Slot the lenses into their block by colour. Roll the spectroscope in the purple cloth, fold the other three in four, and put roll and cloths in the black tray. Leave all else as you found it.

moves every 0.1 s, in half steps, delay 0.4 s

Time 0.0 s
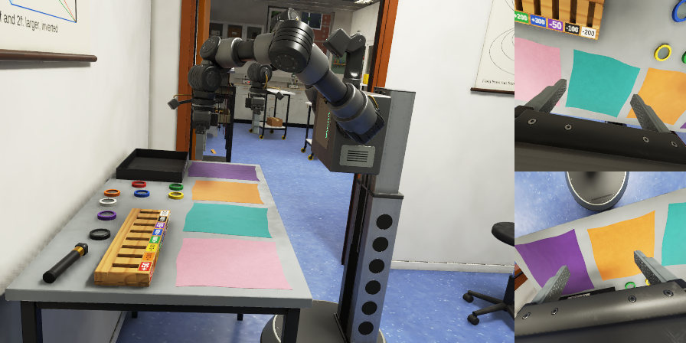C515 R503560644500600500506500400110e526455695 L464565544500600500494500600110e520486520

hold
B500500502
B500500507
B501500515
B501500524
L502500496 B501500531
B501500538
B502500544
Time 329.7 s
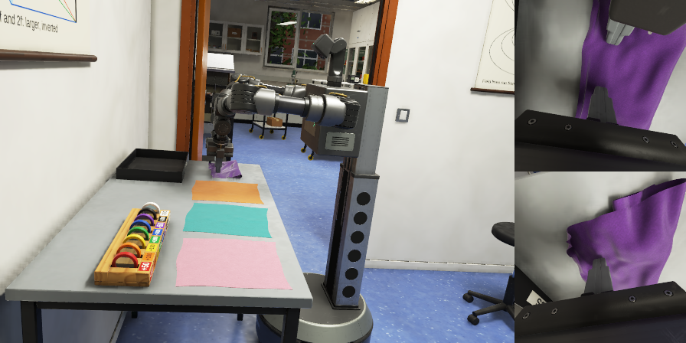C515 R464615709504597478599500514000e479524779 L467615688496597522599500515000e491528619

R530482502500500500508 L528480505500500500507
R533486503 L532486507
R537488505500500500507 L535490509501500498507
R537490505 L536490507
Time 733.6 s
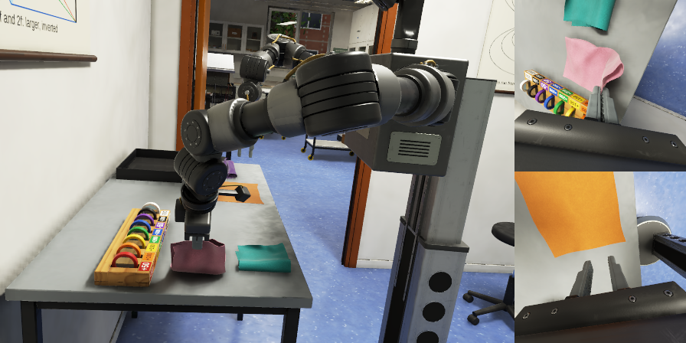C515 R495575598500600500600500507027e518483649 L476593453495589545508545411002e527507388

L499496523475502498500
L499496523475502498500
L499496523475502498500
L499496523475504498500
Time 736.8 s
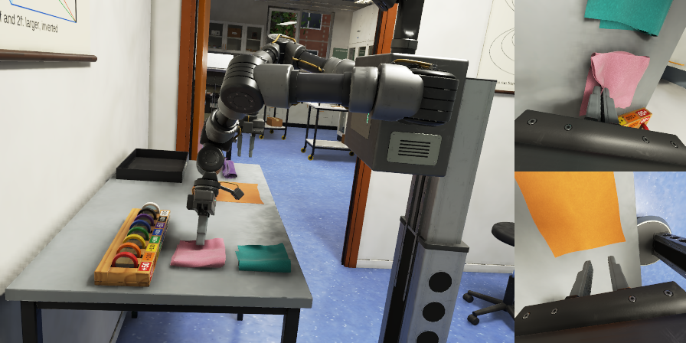C515 R496575598500600500600500507027e518483649 L473611490499588453499453412002e494510482

L500502504504500500500
L500502504504500500510
L500500504504500500506
L500500504504500500506
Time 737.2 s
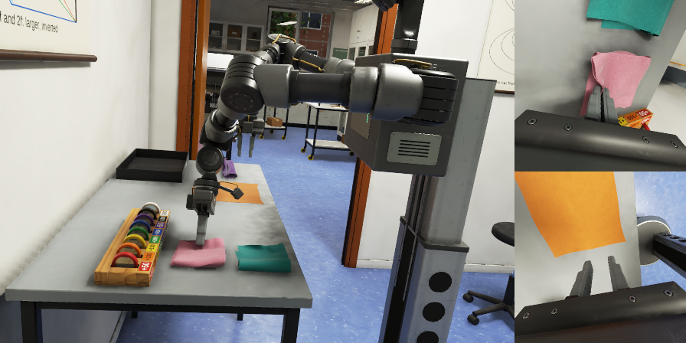C515 R496575598500600500600500507027e518483649 L473612491499589454499454411002e494510482

hold
L501500503502500501510
L500498504504500502500
L499498506504500500500
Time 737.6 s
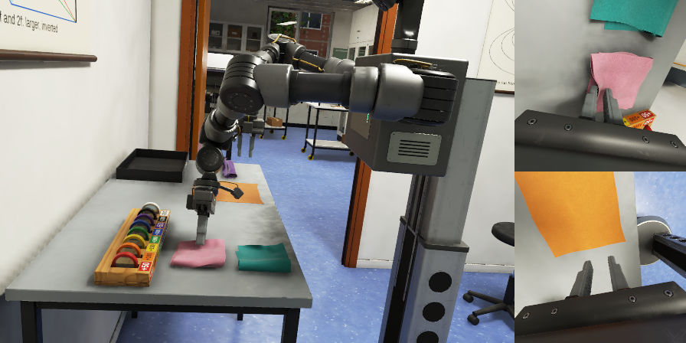C515 R496575598500600500600500507027e518483649 L473612492499590457498457410010e494510481

L501500509507500499500
L502500512509500499503
L500498515508500501500
L497498516506500501500
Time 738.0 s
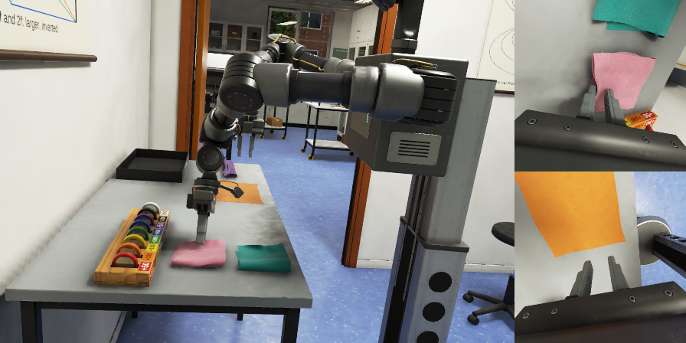C515 R496575598500600500600500507027e518483649 L473612492499591459499459409016e494509480

L499498517507500499500
L499496517509500499503
L499496517509500499500
L500494515509500499500
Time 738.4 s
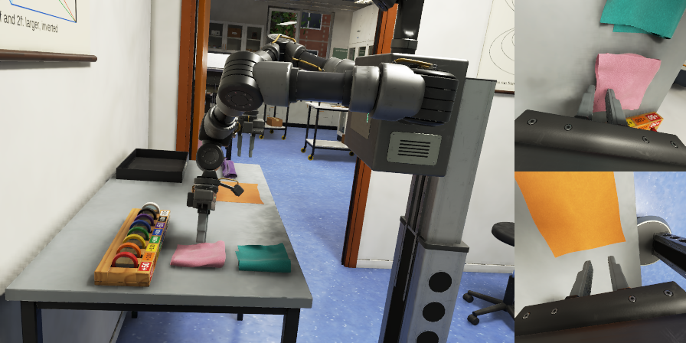C515 R495575598500600500600500507027e518483649 L473612495499593464499464407019e493508478

L501490513511500500500
L501486513511500500500
L501480513511498500500
L502478510511498500503
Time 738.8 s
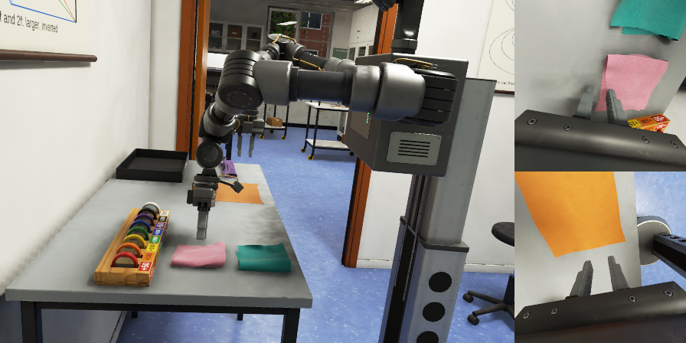C515 R495575598500600500600500507027e518483649 L473611499500595470498470405022e493507477

L501476507511498500500
L502474505511494500500
L504472502511486500500
L504472500510482502500
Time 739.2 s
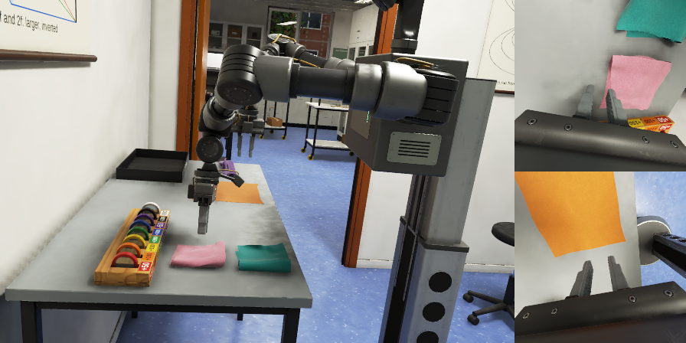C515 R496575598500600500600500507027e518483649 L473607502500597477499477403022e493505473

L506472496510480502500
L507470494508480501504
L508466492508480501500e503474462
L509464489508480501500
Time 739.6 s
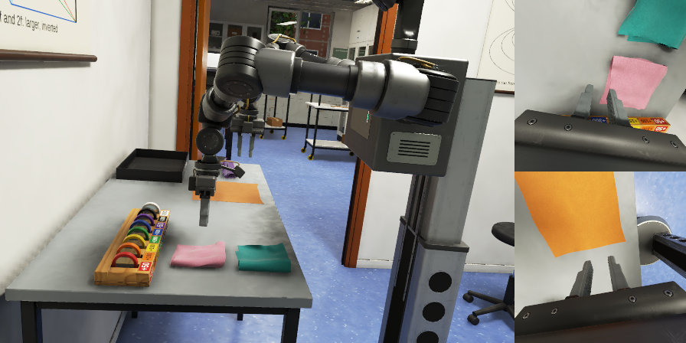C515 R496575598500600500600500507027e518483649 L474602503501599485506485401025e492501466

L510462487510478502500
L511462483511480500504
L512460481511480500500
L509468484506484501500
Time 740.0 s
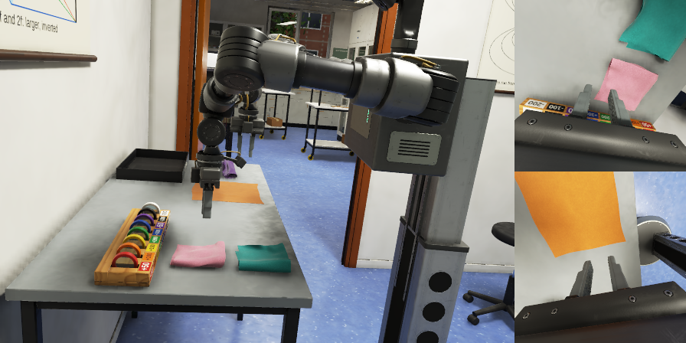C515 R495575598500600500600500507027e518483649 L475595501500600492521492403029e492497458

L505484493
hold
hold
hold
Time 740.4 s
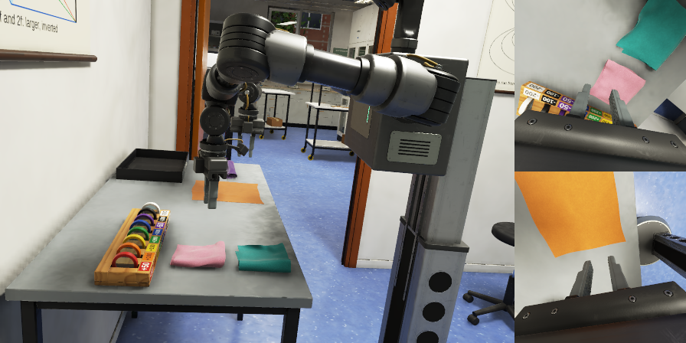C515 R496575598500600500600500507027e518483649 L477586498500600499536499407033e494492447

R499500478500500500503 L505498493500486500500
R497500455500502500500 L510494487500474500500
R497500445 L511492483500470500500
R497500445500502500500 L509492484500470500503
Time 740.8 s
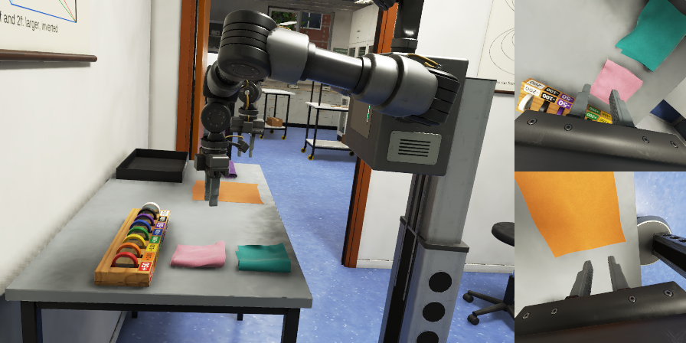C515 R495575598500600500600500507027e518483649 L478585498500600500537499407033e495491445

R497502446498504499500 L510492487500470500500
R498502449498504499503 L512492488500470500500e505492483
R498502449 L512492488500470500500e506482485
R498502449500502500500 L511492485500470500500e507478490
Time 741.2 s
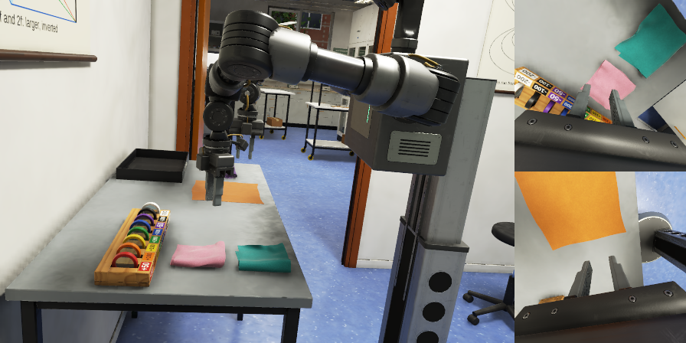C515 R495575589500600500600500506030e513482643 L479584495500600500553500415033e495491442

R497500446 L511492485500470500500e507482490
R497500446500502500504 L511492485500468500503
R496500448500504500500 L512492488500468500500
R495502450e484496452 L512492488500470500500
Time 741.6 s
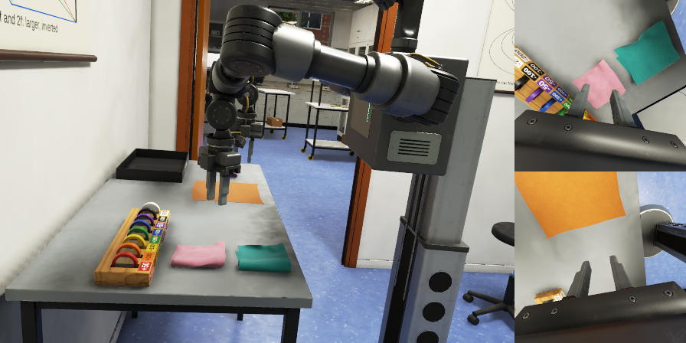C515 R494576578500600500600500504033e507483634 L482583492500600500571500430036e496489439

R498502449500502500500 L510492487500470500500
R498500449500502500503 L510490487500470500500
R497500446500502500500 L511492485500470500500
R496502448499504502500 L513492486500470500503
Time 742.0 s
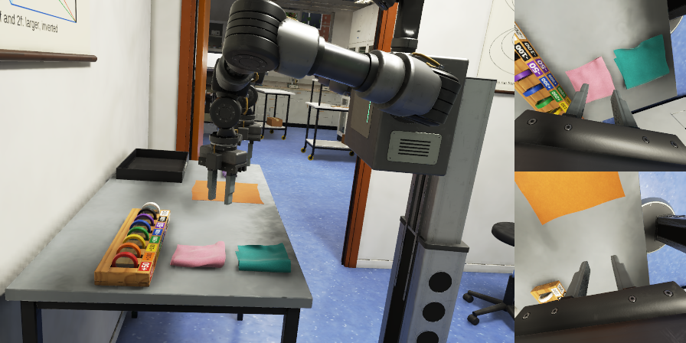C515 R493576566500600500600500501037e502483623 L484581489500600500586500448039e497487436

R498502449 L512492488500470500500
R498500449500502500503 L510492487500470500500e508484486
R496500448 L510492487500470500500e508480491
R497500451498502499500 L512492488500472500500
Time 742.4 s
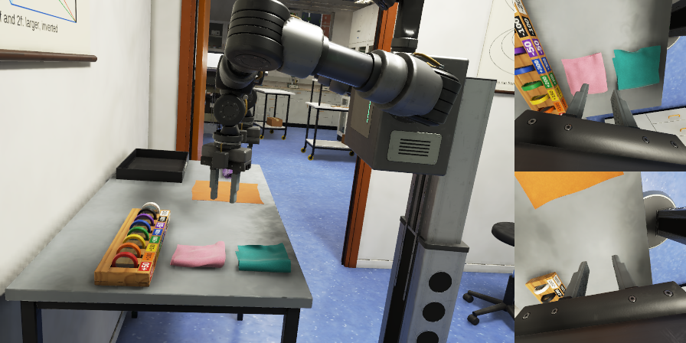C515 R492576555500600500600500500040e499483612 L486579486500600500595500469039e499487432

R499500471 L508496492500484500500
R499500491
hold
L499500502500500500500
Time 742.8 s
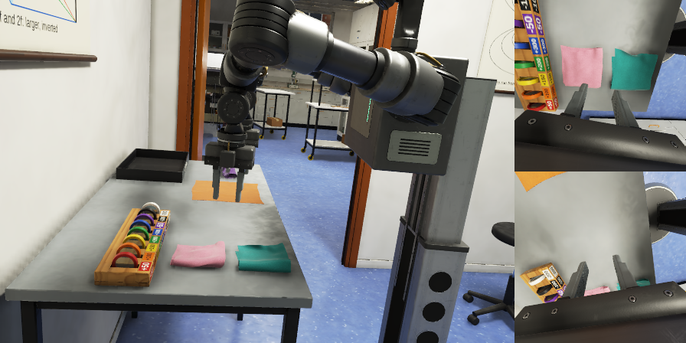C515 R491577544500600500600500498043e497484601 L489577483500600500600500492042e500484429

hold
B500500496
B500500490
B500500482
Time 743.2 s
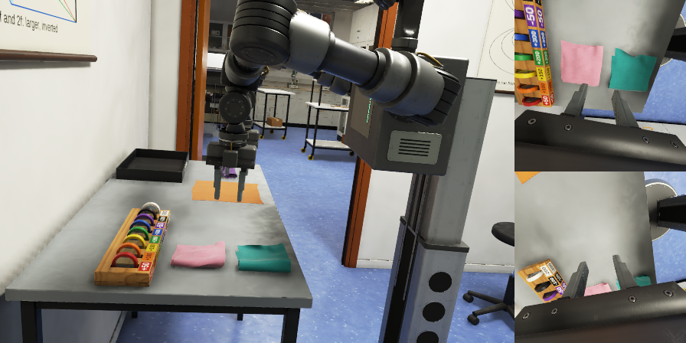C515 R491577542501600499600499497043e497484598 L489577482500600500600500496042e501484428

L500498504 B500500475
R500500504 B500500468
B500500462
B500500456
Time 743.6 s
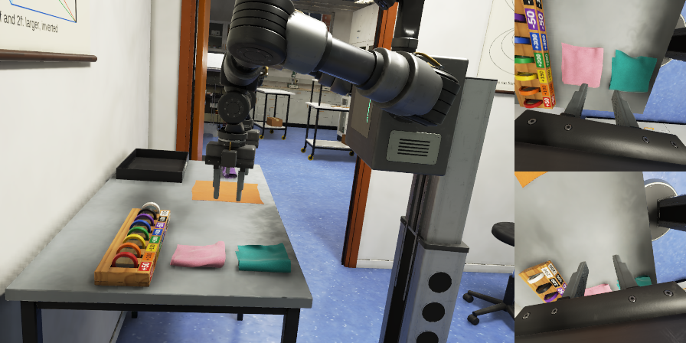C515 R492577543500600500600499495043e498484599 L488577484499600500600501495042e500484429

R502500501500502500500 L501500503 B500500450
R501500503 B500500444
B500500439
B500500434
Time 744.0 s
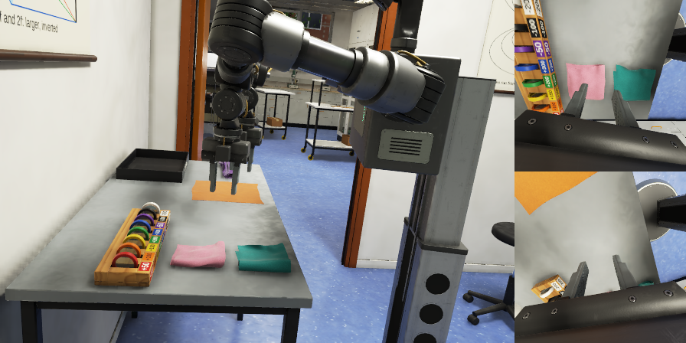C515 R494577555500600499599499485043e505484609 L485577497499600500599501484042e491484439

B500500431
B500500426
B500500422
B500500420
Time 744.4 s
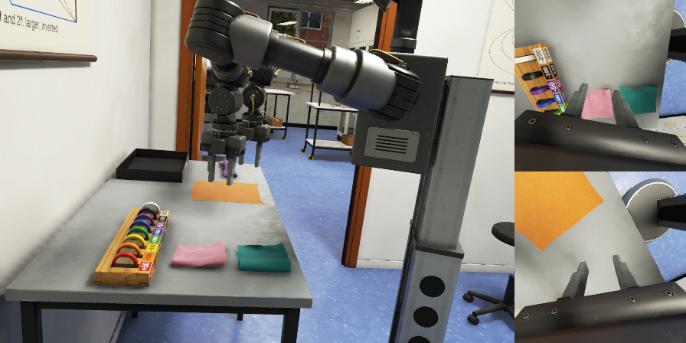C515 R501577575500600499594499467043e520484625 L481577519500600500594500467042e478484460

B500500418
B500500418
B500500417
B500500417
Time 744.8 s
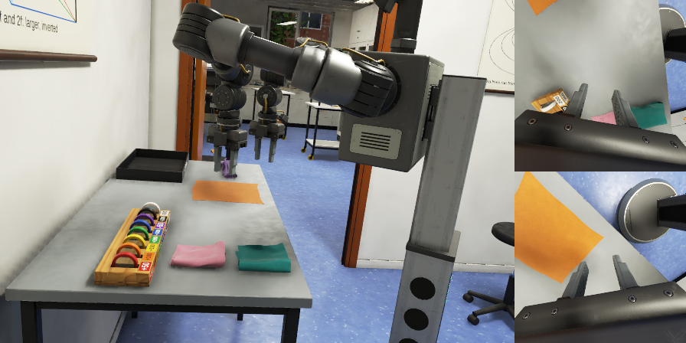C515 R514577597500600499585499447043e544484641 L483577547500600500585500447042e467484490

L500500500 B500500416
B500500417
R502500501 B500500419
B500500422
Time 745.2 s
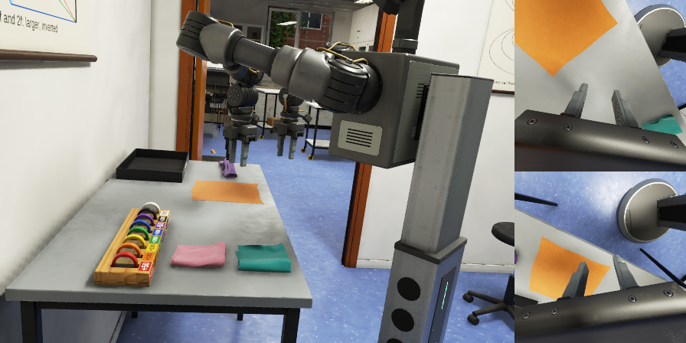C515 R535577617500600499569499427043e575484653 L492577577500600500569500427042e462484525

L501498498 B500500425
B500500429
B500500432
B500500437
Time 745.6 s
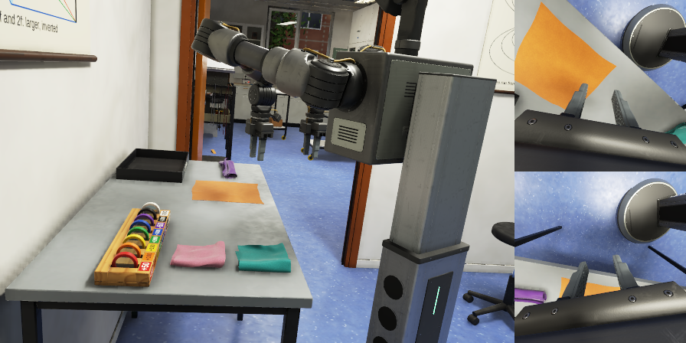C515 R560577632500600499548499412043e607484656 L508577604500600500548500413042e466484561

B500500442
B500500447
B500500453
L499500497 B500500460
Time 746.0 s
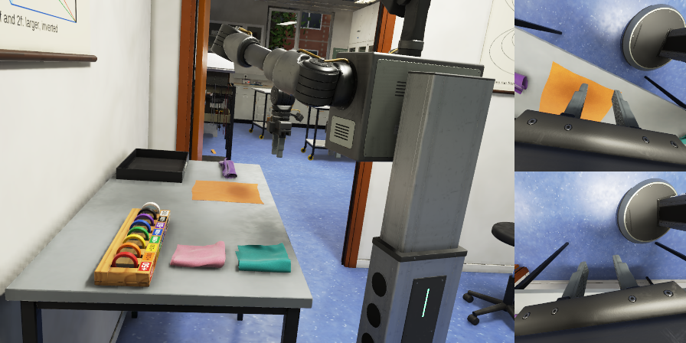C515 R584577639500600499529499404043e636484653 L527577622500600500529500404042e477484591

R498500499 B500500467
R496500498 L496500498 B500500473
B500500480
B500500487
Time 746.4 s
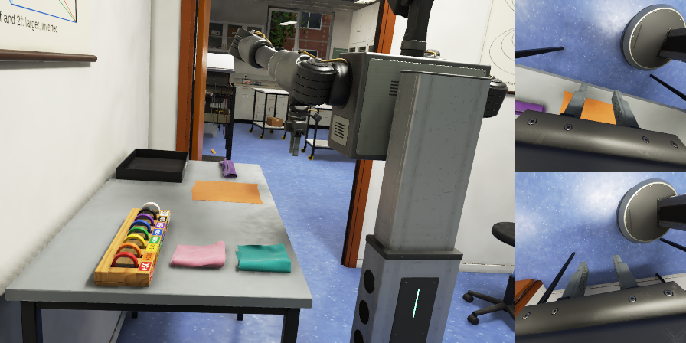C515 R601577641499600499513499401043e656484646 L543577633500600500514500401042e490484611

R498498499 L498500499
B503500499
B510500500
B518500500
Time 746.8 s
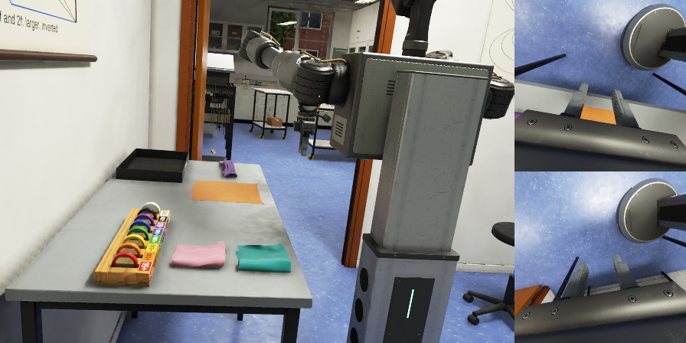C515 R610577641499600499506499400043e666484641 L551577638500600500506500400042e497484620

R499504506 B526500500
B533500500
B540500500
B547500500
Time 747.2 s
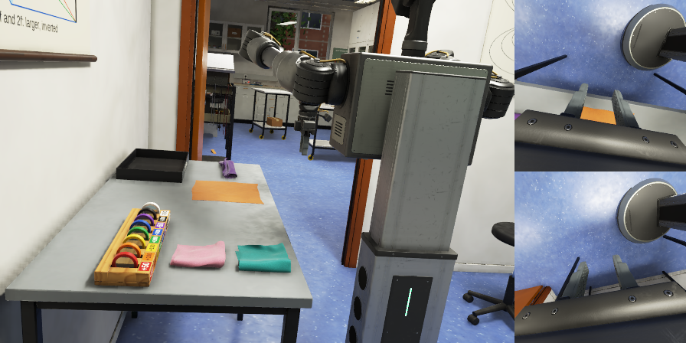C515 R610576643499600500505500400043e667484642 L551577640500600501505501400042e498484623

B553500500
B558500500
B562500500
B564500500
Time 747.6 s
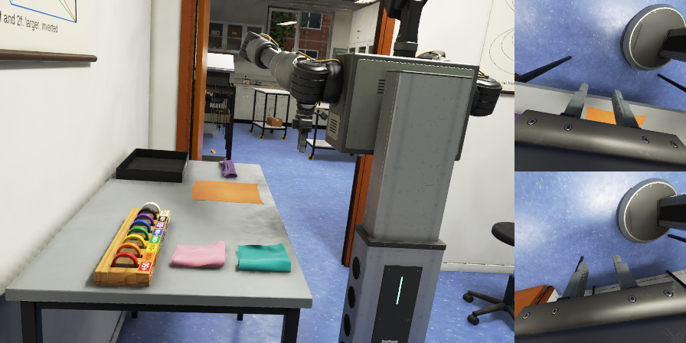C515 R609577659499600500505500400043e666484656 L550577656500600501505501400042e497484637

B567500500
B569500500
B569500500
B568500500
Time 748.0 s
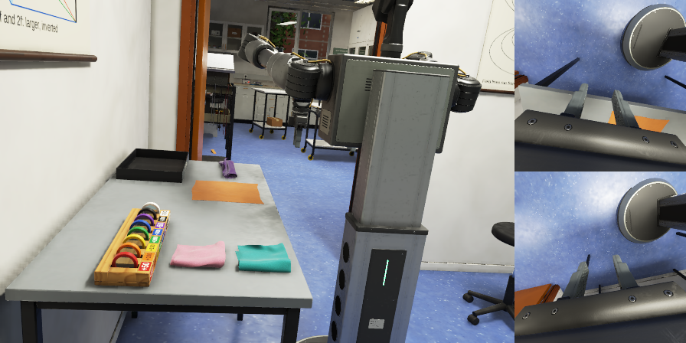C515 R607577685499600499505499400043e664484681 L548577682500600501505501400042e495484661

B567500499
B564500499
B561500500
B557500500
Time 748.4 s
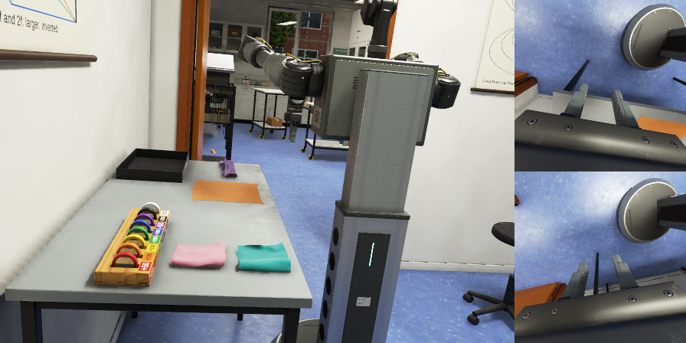C515 R605577715499600499505499400043e662484711 L546577712500600501505501400042e493484691

B552500500
B546500500
B540500500
B532500500
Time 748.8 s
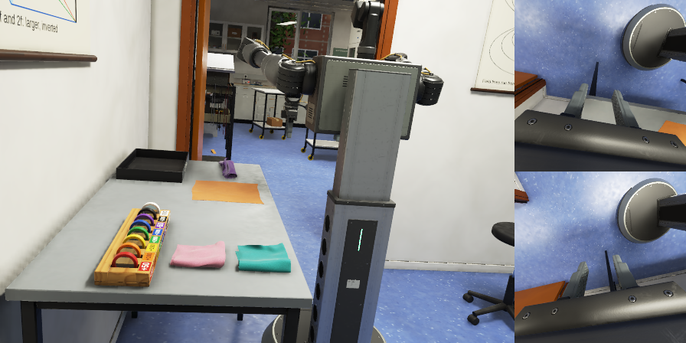C515 R603577743499600499505499400043e660484739 L544577740500600500505500400042e491484720

L500496496500500500500 B525500500
B517500500
B509500500
B503500501
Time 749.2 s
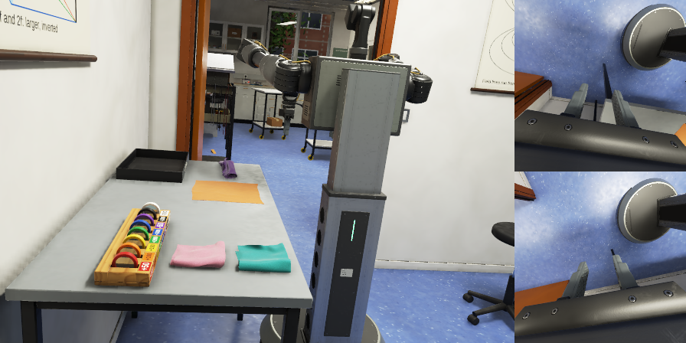C515 R601577762499600499505499400043e658484759 L542577759500600500505500400042e489484740

B500500506
B500500513
B500500520
B500500526
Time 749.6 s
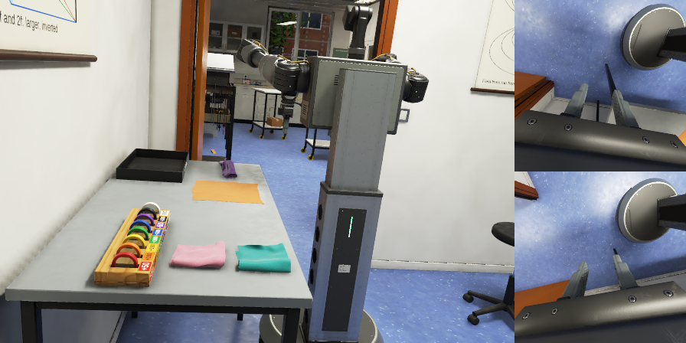C515 R601577769499600499505499400043e658484768 L542577766500600500505500400042e488484748

R497500501501498498500 L498502499 B500500533
B500500539
B500500545
B500500550
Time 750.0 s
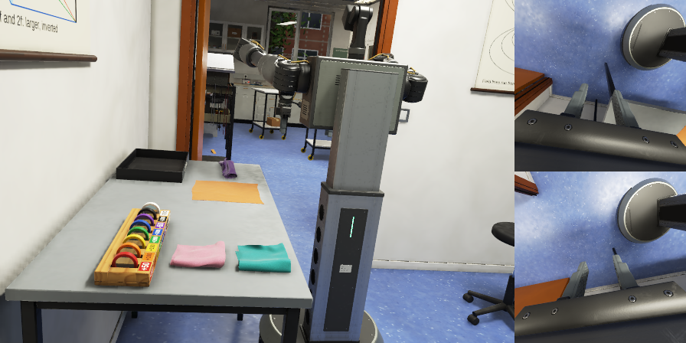C515 R596577768499600499510499400043e654484770 L537577763500600500510500400042e485484745

R498500499 L498500499 B500500555
B500500561
B500500565
B500500569
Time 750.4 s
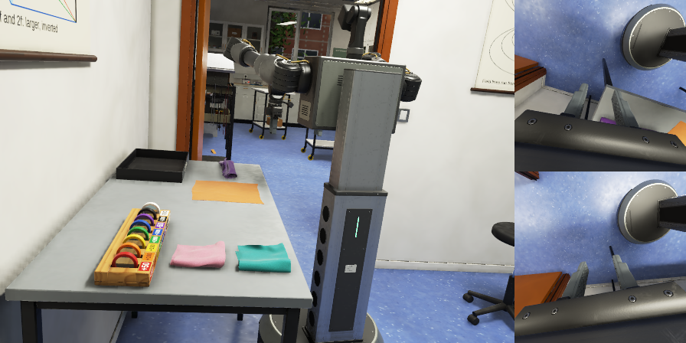C515 R582577767500600500523500403043e639484775 L524577754500600500522500402042e475484731

B500500573
L501498498500498500500 B500500576
B500500578
B500500581
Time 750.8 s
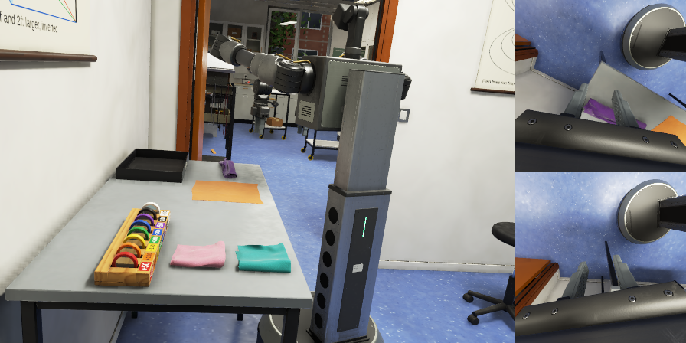C515 R560577763500600500540500409043e617484781 L506577739500600500540500408042e463484708

B500500583
L499500497 B500500585
R499498497 B500500584
B500500584
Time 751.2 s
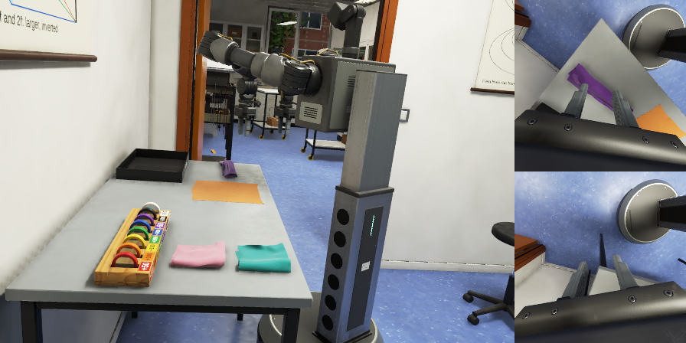C515 R536577751500600500561500420043e587484782 L489577716500600500561500421042e454484677

B500500585
B500500583
B500500582
B500500580
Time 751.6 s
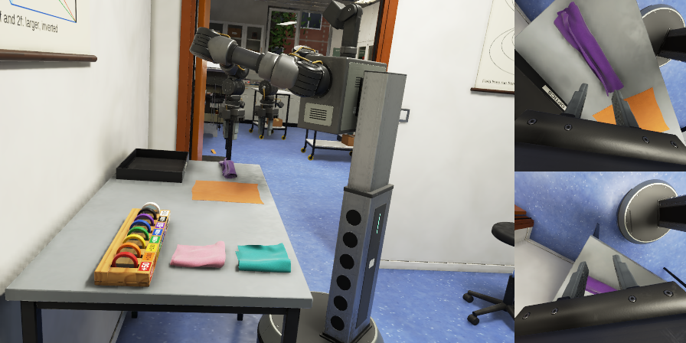C515 R513577733500600500579500438043e554484776 L476577686500600500579500439042e453484640

B500500577
R502500501 B500500574
B500500570
L501500503 B500500566
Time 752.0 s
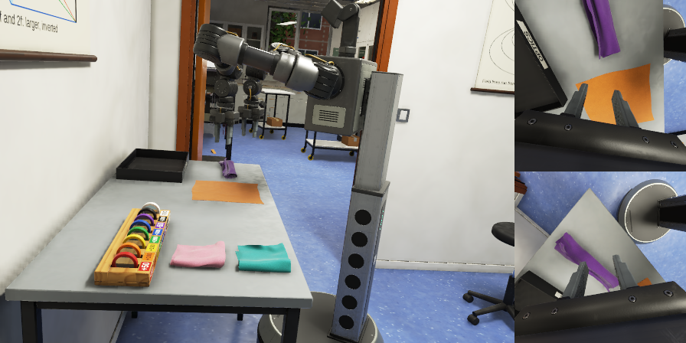C515 R495577709500600500592500460043e525484761 L472577655500600500592500460042e461484604

B500500562
B500500557
B500500552
R501500503 B500501546
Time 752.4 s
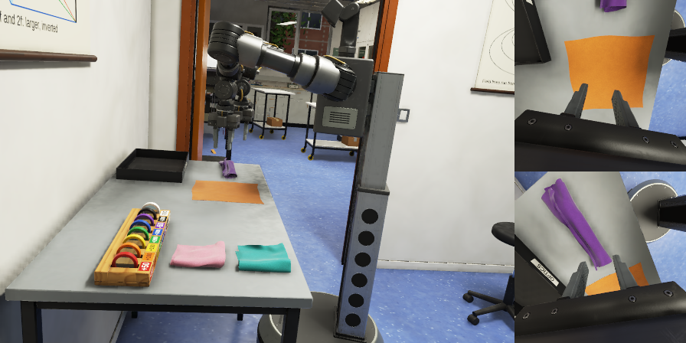C515 R486577686500600500598500481043e502484743 L474577628500600500598500481042e475484575

L501498503 B500501540
B500501535
B500501528
B500501521
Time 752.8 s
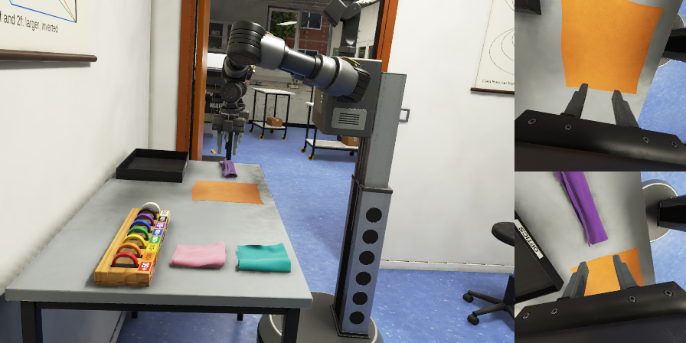C515 R482577667500600500600500498043e488484725 L480577608500600500600500498042e491484555

R499500502 L499500502500502500500 B500501515
R500500504 B500501509
hold
hold
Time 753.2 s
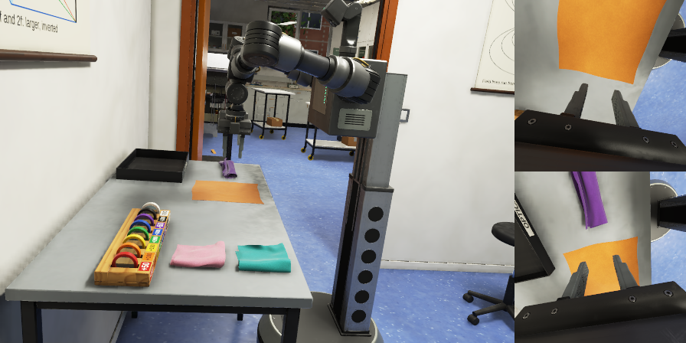C515 R481577656500600500600500508043e481484713 L485577597500600500600500508042e502484545

hold
hold
L500500500
hold
